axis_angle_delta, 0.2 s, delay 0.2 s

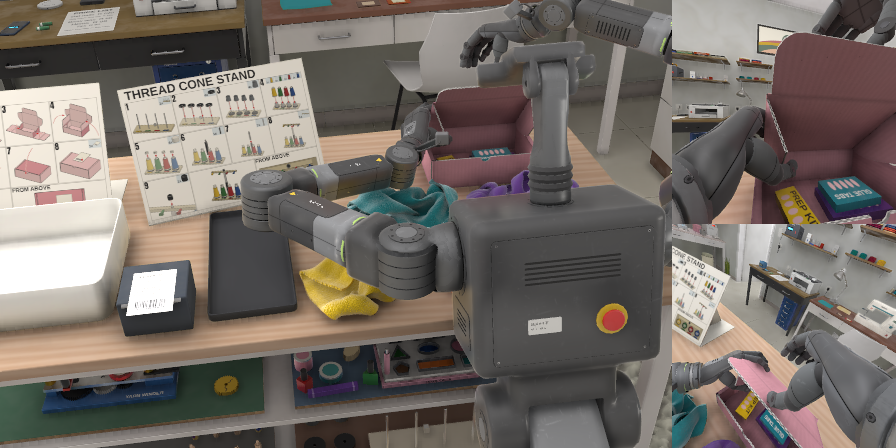R 618 -23 248, 4 38 -92, 90 39 20, 61, tips 15 9 124, 21 85 125, 4 86 125, -12 86 122, -28 86 109. L 655 35 103, 54 -71 -45, -75 -16 -64, 43, tips 15 -21 123, 21 -78 125, 4 -80 124, -12 -81 121, -27 -79 109. Base. Camera -812 390 856, 83 -5 -56, -10 -99 -5

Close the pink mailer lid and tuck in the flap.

right position: -2.1 0.5 -4.2; rotation: 0.99 -0.07 -0.16 0.2; gripper: 6.0; thumb: -0.1 0.0 0.0; index: 0.0 -0.2 0.0; middle: 0.0 -0.1 0.0; ring: 0.0 0.0 0.0; little: 0.0 0.0 0.0
left position: 0.0 0.0 -0.1; rotation: 0.48 -0.57 0.67 0.2; gripper: 2.8; thumb: 0.0 -1.3 -0.2; index: 0.0 0.6 -0.1; middle: 0.0 0.2 0.0; ring: 0.0 0.3 0.0; little: 0.0 -0.1 0.0
base: 0.0 0.0 0.0
